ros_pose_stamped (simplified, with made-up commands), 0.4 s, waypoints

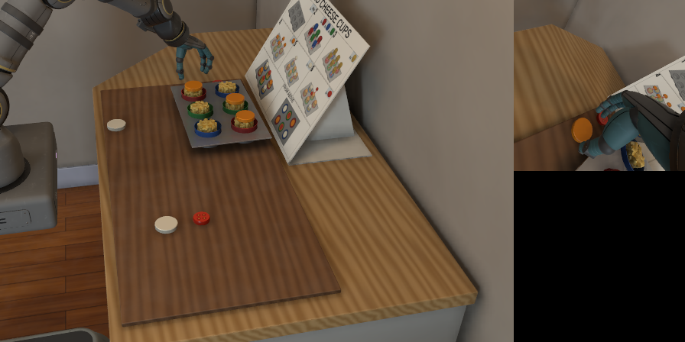R 514 342 54, 0 0 -100, 90 43 0, 55, tips 12 6 105, 18 73 105, 3 73 105. Base. Camera 286 -1123 788, 22 79 -57, 97 -25 3
pose: {position: {x: 0.5142, y: 0.3419, z: 0.0539}, orientation: {x: -0.532, y: -0.847, z: 0.002, w: 0.001}}
gripper: {position: 0.0547}
thumb: {thumb_x: 0.0122, thumb_y: 0.0056, thumb_z: 0.1046}
index: {index_x: 0.0180, index_y: 0.0729, index_z: 0.1054}
middle: {middle_x: 0.0032, middle_y: 0.0729, middle_z: 0.1054}
base: {forward: 0.0000, left: 0.0000, turn_left: 0.000}

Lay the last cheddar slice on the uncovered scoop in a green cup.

pose: {position: {x: 0.5144, y: 0.3422, z: 0.0302}, orientation: {x: -0.533, y: -0.846, z: 0.003, w: 0.001}}
gripper: {position: 0.0551}
thumb: {thumb_x: 0.0122, thumb_y: 0.0054, thumb_z: 0.1046}
index: {index_x: 0.0179, index_y: 0.0731, index_z: 0.1054}
middle: {middle_x: 0.0032, middle_y: 0.0731, middle_z: 0.1054}
base: {forward: 0.0002, left: 0.0001, turn_left: 0.000}
